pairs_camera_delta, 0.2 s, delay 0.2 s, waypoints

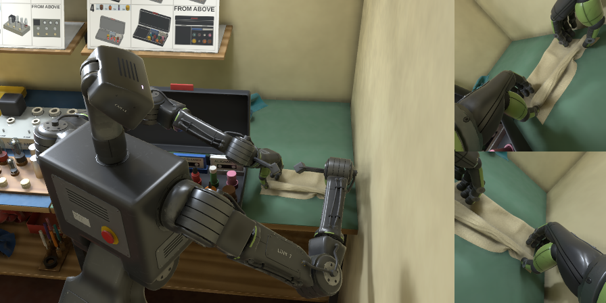R 306 112 1610, 7 71 70, 23 -70 68, 32, tips 15 22 124, 21 69 125, 4 69 125, -12 69 122, -28 71 109. L 131 85 1652, 11 72 68, -63 58 -51, 31, tips 15 -23 124, 21 -69 125, 4 -69 125, -13 -69 122, -27 -72 110. Base. Camera 1953, -4 -77 -63

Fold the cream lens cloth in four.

R: position x=+0 y=+4 z=-1 rotation rx=-0.8 ry=-0.3 rz=+0.4 grip=+7 thumb thumb_x=+0 thumb_y=-4 thumb_z=+0 index index_x=+0 index_y=+2 index_z=+0 middle middle_x=+0 middle_y=+2 middle_z=+0 ring ring_x=+0 ring_y=+2 ring_z=+0 little little_x=+0 little_y=+1 little_z=+0 | L: position x=-1 y=+8 z=-6 rotation rx=-0.8 ry=-0.3 rz=+0.6 grip=+6 thumb thumb_x=+1 thumb_y=+5 thumb_z=+1 index index_x=+0 index_y=-2 index_z=+0 middle middle_x=+0 middle_y=-2 middle_z=+0 ring ring_x=+0 ring_y=-2 ring_z=+0 little little_x=+0 little_y=-1 little_z=+0 | base forward=+0 left=-1 turn_left=+0.0
